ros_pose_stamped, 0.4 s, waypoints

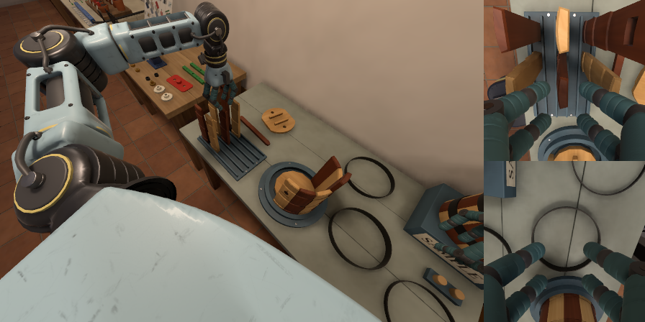R 370 -339 242, 0 0 -100, -99 13 0, 35, tips 19 -26 131, 19 26 131, -19 26 131, -19 -26 131. L 475 343 243, 0 0 -100, 96 -29 0, 26, tips 19 21 131, 19 -21 131, -19 -21 131, -19 21 131. Base. Head 32 59. Camera 110 35 627, 43 27 -86, 52 -85 0
right_pose: {position: {x: 0.3698, y: -0.3386, z: 0.2417}, orientation: {x: 0.658, y: -0.753, z: -0.002, w: 0.000}}
right_gripper: {position: 0.0352}
right_thumb: {thumb_x: 0.0186, thumb_y: -0.0256, thumb_z: 0.1311}
right_index: {index_x: 0.0186, index_y: 0.0257, index_z: 0.1311}
right_middle: {middle_x: -0.0186, middle_y: 0.0258, middle_z: 0.1311}
right_ring: {ring_x: -0.0186, ring_y: -0.0258, ring_z: 0.1312}
left_pose: {position: {x: 0.4746, y: 0.3430, z: 0.2434}, orientation: {x: 0.804, y: 0.594, z: 0.002, w: 0.001}}
left_gripper: {position: 0.0260}
left_thumb: {thumb_x: 0.0186, thumb_y: 0.0211, thumb_z: 0.1308}
left_index: {index_x: 0.0186, index_y: -0.0211, index_z: 0.1309}
left_middle: {middle_x: -0.0186, middle_y: -0.0211, middle_z: 0.1309}
left_ring: {ring_x: -0.0186, ring_y: 0.0209, ring_z: 0.1310}
base: {forward: 0.0000, left: 0.0000, turn_left: 0.000}
head: {pan: 0.551, tilt: 1.035}

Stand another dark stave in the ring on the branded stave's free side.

right_pose: {position: {x: 0.3697, y: -0.3384, z: 0.2418}, orientation: {x: 0.658, y: -0.753, z: -0.002, w: 0.000}}
right_gripper: {position: 0.0357}
right_thumb: {thumb_x: 0.0186, thumb_y: -0.0258, thumb_z: 0.1311}
right_index: {index_x: 0.0186, index_y: 0.0261, index_z: 0.1312}
right_middle: {middle_x: -0.0186, middle_y: 0.0261, middle_z: 0.1312}
right_ring: {ring_x: -0.0186, ring_y: -0.0262, ring_z: 0.1312}
left_pose: {position: {x: 0.4733, y: 0.3426, z: 0.2181}, orientation: {x: 0.804, y: 0.594, z: 0.002, w: 0.001}}
left_gripper: {position: 0.0245}
left_thumb: {thumb_x: 0.0186, thumb_y: 0.0186, thumb_z: 0.1308}
left_index: {index_x: 0.0186, index_y: -0.0187, index_z: 0.1309}
left_middle: {middle_x: -0.0186, middle_y: -0.0185, middle_z: 0.1308}
left_ring: {ring_x: -0.0186, ring_y: 0.0179, ring_z: 0.1310}
base: {forward: 0.0000, left: 0.0001, turn_left: 0.000}
